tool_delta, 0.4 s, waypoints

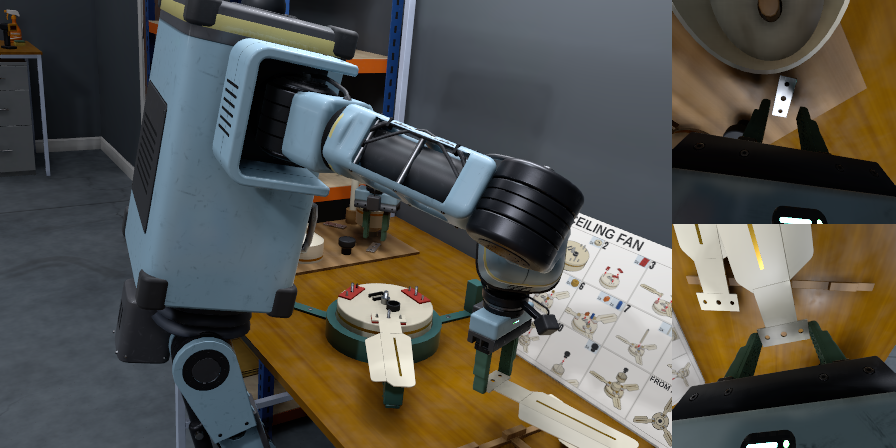R 289 578 949, 1 100 1, -70 1 -72, 64. L 142 618 1673, 1 100 -1, 94 -1 -34, 37. Base. Camera 668, 2 34 94, 100 -6 0

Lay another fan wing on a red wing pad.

R430504476500500438486 L500500500 B500500500
